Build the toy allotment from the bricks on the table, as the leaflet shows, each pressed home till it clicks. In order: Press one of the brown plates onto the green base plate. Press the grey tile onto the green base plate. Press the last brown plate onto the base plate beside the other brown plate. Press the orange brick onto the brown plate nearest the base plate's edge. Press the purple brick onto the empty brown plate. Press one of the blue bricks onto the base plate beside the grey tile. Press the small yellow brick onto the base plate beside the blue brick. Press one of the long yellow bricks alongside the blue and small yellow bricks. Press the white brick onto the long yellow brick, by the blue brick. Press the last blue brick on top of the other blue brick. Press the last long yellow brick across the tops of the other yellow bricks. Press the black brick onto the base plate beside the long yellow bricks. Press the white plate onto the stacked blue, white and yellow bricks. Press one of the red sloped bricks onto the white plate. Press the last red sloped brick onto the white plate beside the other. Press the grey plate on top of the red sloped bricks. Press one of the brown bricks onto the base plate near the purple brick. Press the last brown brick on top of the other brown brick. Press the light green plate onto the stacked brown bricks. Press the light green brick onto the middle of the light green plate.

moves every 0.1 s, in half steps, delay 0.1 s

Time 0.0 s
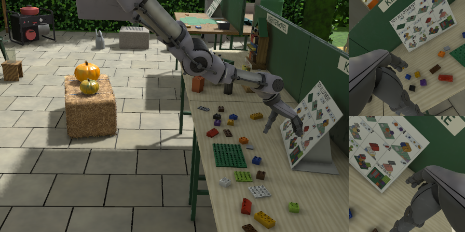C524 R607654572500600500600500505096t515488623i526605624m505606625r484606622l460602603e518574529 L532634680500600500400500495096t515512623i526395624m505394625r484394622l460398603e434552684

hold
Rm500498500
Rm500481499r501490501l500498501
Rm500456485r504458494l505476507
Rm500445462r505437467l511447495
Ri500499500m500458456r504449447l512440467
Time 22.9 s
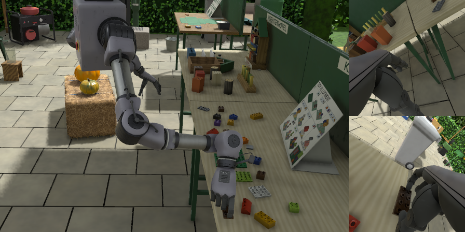C524 R550692500499600499485499401030t515516610i524577610m505544563r488542557l472540551e472632524 L471697778500600500405500469096t515512623i526395624m505394625r484394622l460398603e375615756

B530558500
B531560500
B533564500
B533564501
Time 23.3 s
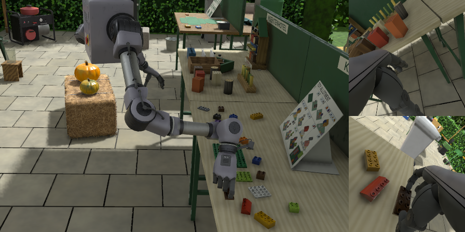C524 R554692526499600499485498401030t515516610i524577610m505544563r488542557l472540551e477632551 L476697805500600500405500469096t515512623i526395624m505394625r484394622l460398603e380615783

B534564501
B534564500
B532562500
B530558500
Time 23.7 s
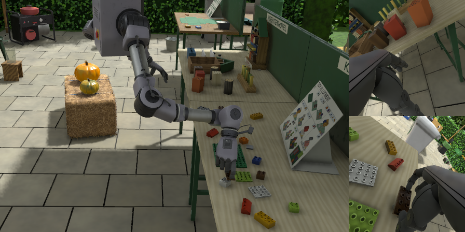C524 R559692556499600499485499401030t515516610i524577610m505544563r488542557l472540551e482632580 L481697835500600500405500469096t515512623i526395624m505394625r484394622l460398603e384615812

B528554500
B526548500
B522543500
B518535500
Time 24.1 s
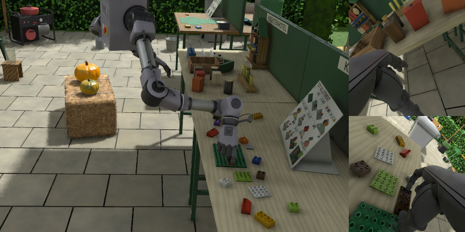C524 R563692579498600499485499401030t515516610i524577610m505544563r488542557l472540551e486632606 L484697858500600500405500469096t515512623i526395624m505394625r484394622l460398603e389615838

B514528500
B511520500
B507512500
hold
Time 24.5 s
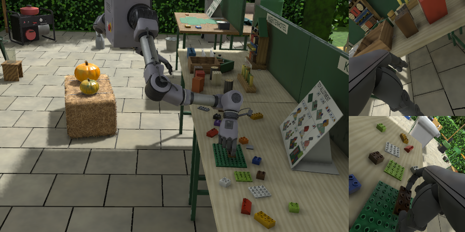C524 R566692596498600499485499401030t515516610i524577610m505544563r488542557l472540551e488632620 L487697874500600500405500469096t515512623i526395624m505394625r484394622l460398603e391615852

hold
hold
hold
hold
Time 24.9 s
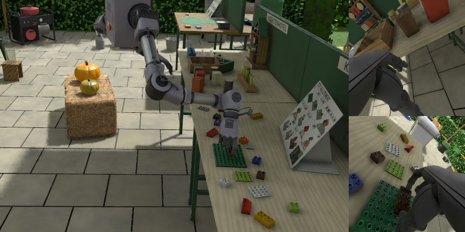C524 R566692597498600499485498401030t515516610i524577610m505544563r488542557l472540551e489632621 L487697875500600500405500469096t515512623i526395624m505394625r484394622l460398603e391615853

R500506500
R498512496
R497522499
R497526499
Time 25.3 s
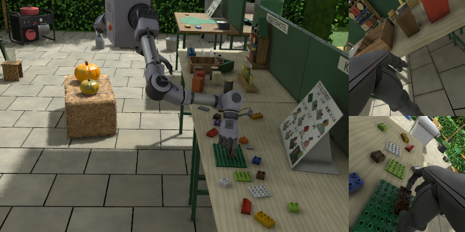C524 R566693597498600499485499401030t515516610i524577610m505544563r488542557l472540551e489633622 L487697875500600500405500469096t515512623i526395624m505394625r484394622l460398603e391615853

R497526499
R499522498
R500516500
R500510500
